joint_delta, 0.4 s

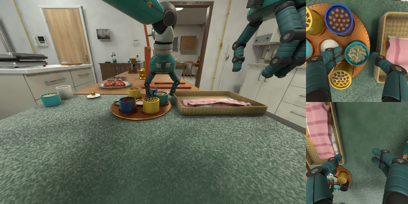R joints 108 81 -67 123 104 -92 -113, 424 -217 168, 0 0 -100, -100 -1 0, 71, tips 0 -45 145, 12 44 146, -12 44 147. L joints 124 29 -101 74 -85 65 -19, 596 -34 59, 23 -1 -97, -1 -100 1, 67, tips 0 43 146, 12 -42 147, -12 -41 147. Torso joints 397. Base. Head 0 22. Camera 190 0 181, 93 0 -38, 0 -100 0

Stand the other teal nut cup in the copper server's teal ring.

R500499500500500500501501t500500500i500500500m500500500 L524551513540515523487501t500500500i500500500m500500500 B500500500 E501499
